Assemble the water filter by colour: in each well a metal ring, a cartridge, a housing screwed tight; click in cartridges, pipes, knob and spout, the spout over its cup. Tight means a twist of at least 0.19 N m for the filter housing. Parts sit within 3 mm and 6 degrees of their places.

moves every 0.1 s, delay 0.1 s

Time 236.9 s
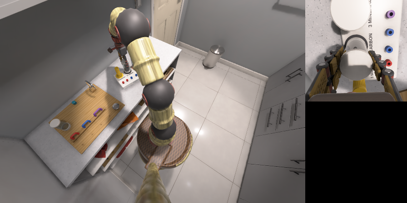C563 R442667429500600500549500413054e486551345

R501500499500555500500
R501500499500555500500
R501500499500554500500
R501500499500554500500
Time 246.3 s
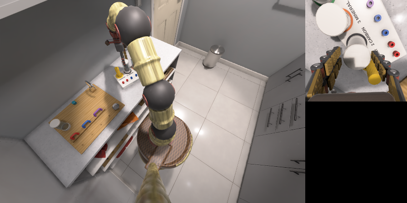C563 R442659429500600500523500403067e487549343

R500498498499447500500
R501498499499447500500
R501499499500447500500
R500498499500447500500
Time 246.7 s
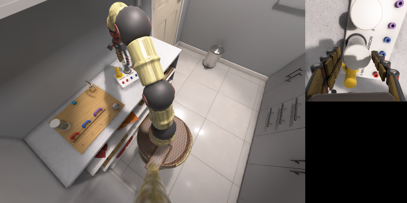C563 R442659429500600500584500446067e487549343

R500498498500446500500
R500498498500446500500
R501498499500447500500
R501498499500447500500
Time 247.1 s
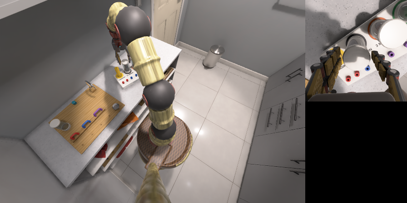C563 R442659429500600500598500520067e487549343

R500498499500447500500
R500498498500446500500
R500498498500446500500
R501498498500447500500
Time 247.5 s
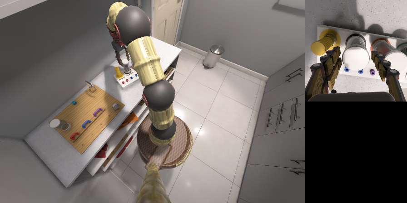C563 R442659429500600500556500583067e487549343

R501498499500447500500
R500498499500447500500
R500499499500447500500
R500499498500446500500
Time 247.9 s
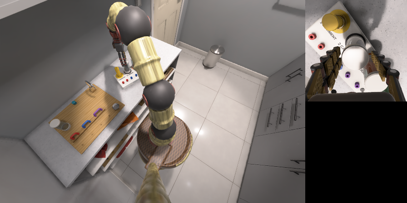C563 R442659429500600500483500599067e487549343

R501498498500446500500
R500498498500447500500
R500498499500450500485
R500498499500464500500
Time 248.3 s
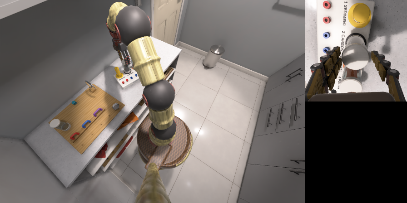C563 R442659429500600500420500560067e487549343

R501498499500480500500
R501498498
R500498498500498500500
hold
